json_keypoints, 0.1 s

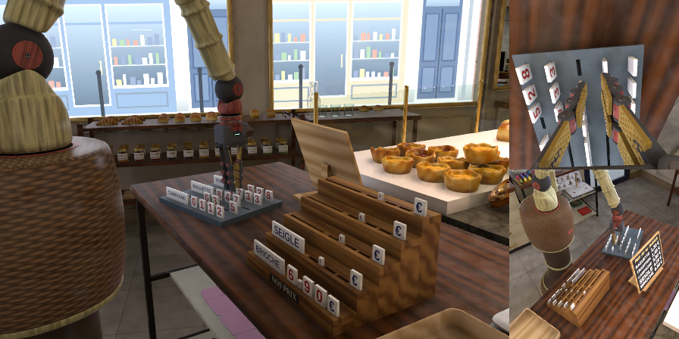R 567 47 102, 1 -1 -100, -100 -10 -1, 21. Base. Camera -116 -1021 473, 56 79 -25, 81 -58 -2
{"arm": {"points": [566.1, 48.8, 222.3, 587.4, 49.4, 102.5, 546.6, 45.5, 102.2]}, "base": [0.0, 0.0, 0.000]}

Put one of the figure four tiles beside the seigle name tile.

{"arm": {"points": [580.0, 96.1, 211.4, 601.6, 99.1, 91.7, 560.9, 94.3, 91.2]}, "base": [0.2, -0.1, 0.000]}
